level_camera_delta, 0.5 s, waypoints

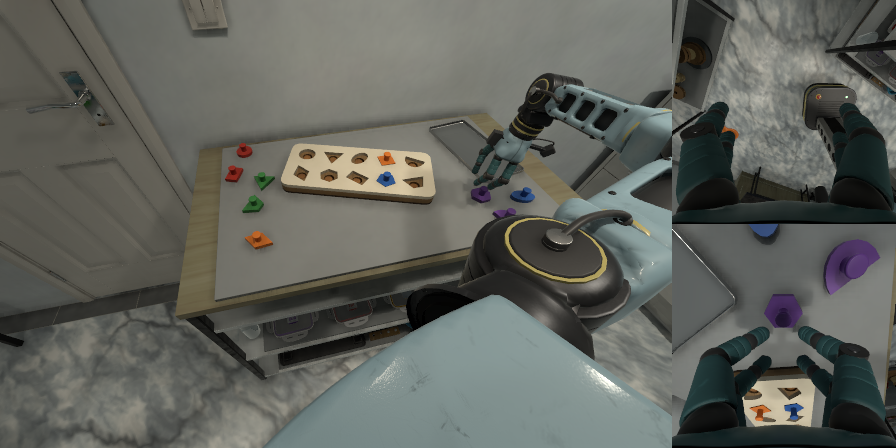R 384 464 530, -17 98 4, -22 0 -98, 29, tips 19 -22 131, 19 23 131, -19 22 131, -19 -23 131. L -533 300 -123, 0 100 0, 73 0 68, 112, tips 19 66 131, 19 -66 131, -19 -66 131, -19 66 131. Base. Head -43 51. Camera 547, 0 78 63, 100 0 0

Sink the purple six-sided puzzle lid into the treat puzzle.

R500534502500500500499i500500500m500499500r500499500 L500500500 B500500500
